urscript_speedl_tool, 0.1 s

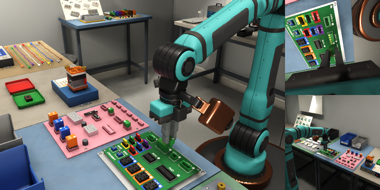R 76 440 612, -1 100 1, 82 0 58, 16. Camera 512, 0 45 89, 100 0 0

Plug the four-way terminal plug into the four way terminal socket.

speedl(in_tool([-0.150, 0.008, 0.055, 0.00, 0.00, 0.00]), a=5)
rq_move(255)
